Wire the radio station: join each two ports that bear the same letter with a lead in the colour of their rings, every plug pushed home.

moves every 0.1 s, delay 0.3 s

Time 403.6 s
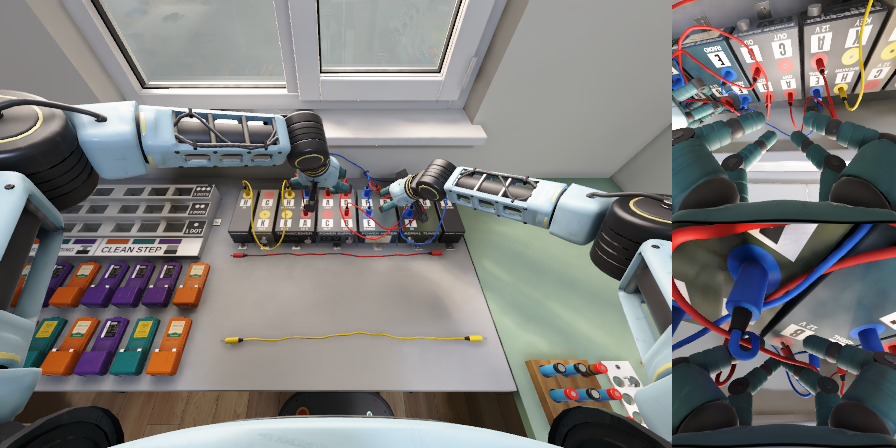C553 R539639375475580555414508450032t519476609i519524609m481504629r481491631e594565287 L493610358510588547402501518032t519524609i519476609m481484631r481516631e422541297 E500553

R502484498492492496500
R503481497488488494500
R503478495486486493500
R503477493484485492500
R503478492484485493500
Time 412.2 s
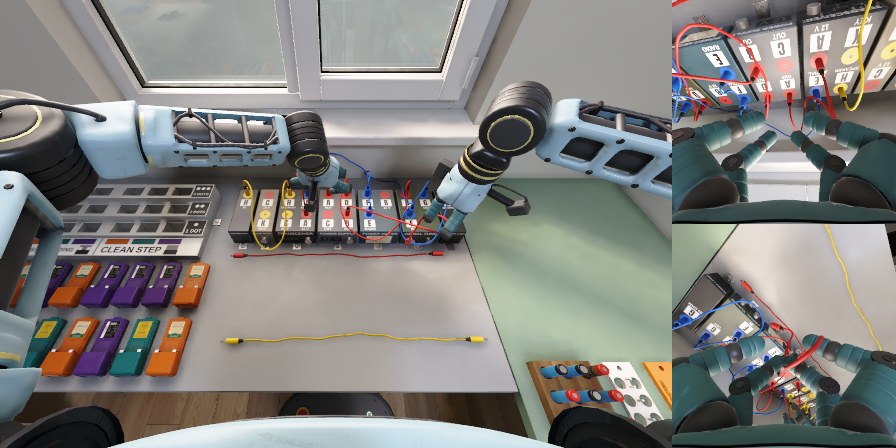C553 R549600320493599507438501422032t519476609i519524611m481507630r481493630e615543268 L493610357510588547402501518032t519524609i519476609m481484631r481516631e422541296 E500553

R506530467497498498500
R502531468497498498500
R499532469
R494533472497498499500
R490534474497497499500
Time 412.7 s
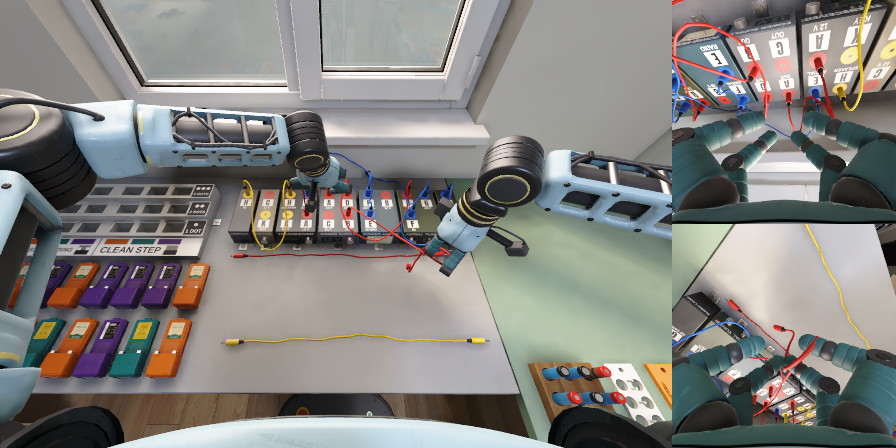C554 R551612309496600505437501422028t519476609i519520611m481507630r481493630e619546263 L493610356510588547402502518032t519524609i519476609m481484631r481516631e423540294 E500553

R485533476497497498500
R482532479e481510525
R479531481497497499500
R476531483498498499500
R474530485498498499500
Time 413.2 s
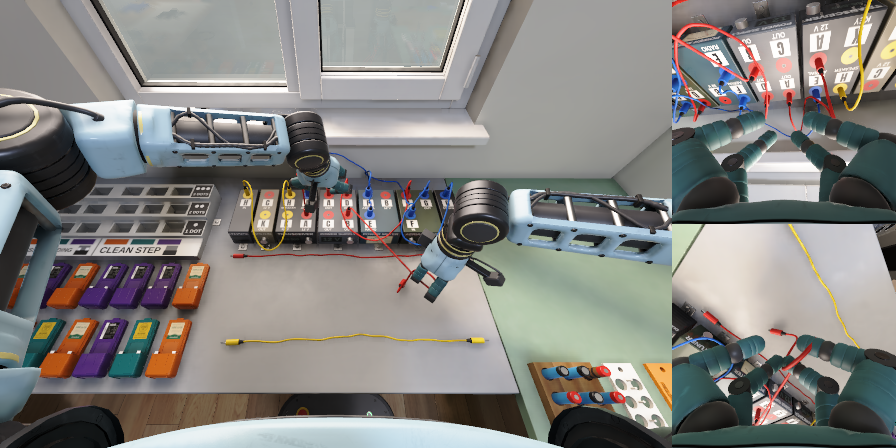C554 R546625302498600503437501423026t519476609i519519610m481505629r481492631e616551268 L493610356510588547402502518032t519524609i519476609m481484631r481516631e423540295 E500553

R473529486
R475525488
R479521490
R484516492
R489511493
